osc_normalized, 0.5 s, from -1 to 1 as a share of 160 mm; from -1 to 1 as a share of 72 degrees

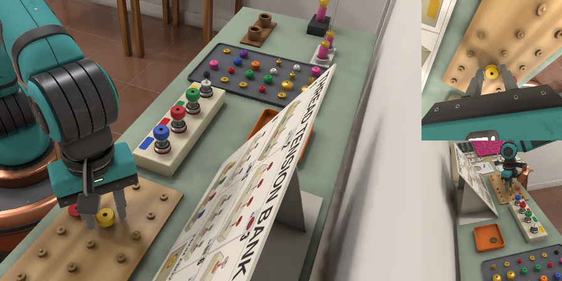R 712 -70 32, 0 0 -100, -34 -94 0, 39. Camera 1079 -226 536, -50 54 -68, 72 70 2

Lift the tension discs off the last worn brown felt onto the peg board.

[-0.016, 0.046, 0.156, 0.000, 0.001, 0.014, 0.29]
